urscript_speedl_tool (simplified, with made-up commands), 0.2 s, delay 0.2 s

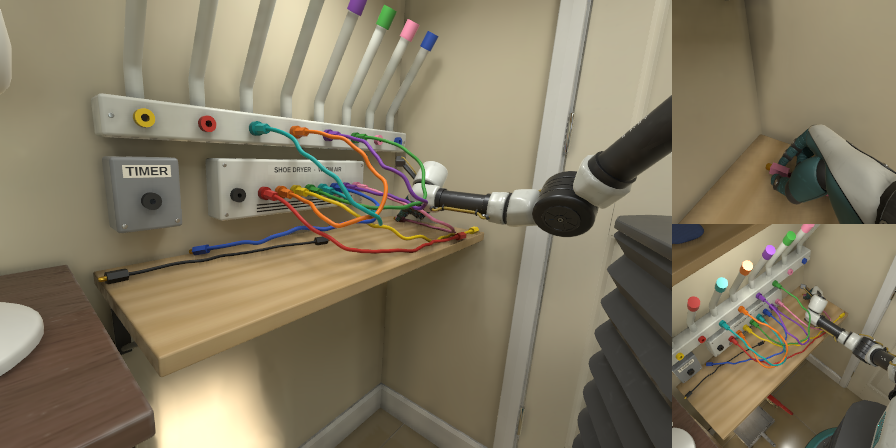R 216 183 1015, -44 79 43, 60 -9 79, 4, tips 17 33 124, 16 61 125, 7 44 65, -10 41 57, -22 41 52. Base. Camera 979, 1 20 98, 100 -3 0

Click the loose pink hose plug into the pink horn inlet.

speedl(in_tool([-0.007, 0.007, -0.010, -0.10, 0.00, -0.08]), a=5)
rq_move(239)
set_thumb([0.000, -0.041, 0.006])
set_index([-0.005, 0.036, 0.005])
set_middle([0.000, 0.000, 0.007])
set_ring([0.000, -0.001, 0.006])
set_little([-0.001, 0.000, 0.007])
set_base([0.000, 0.000, 0.00])
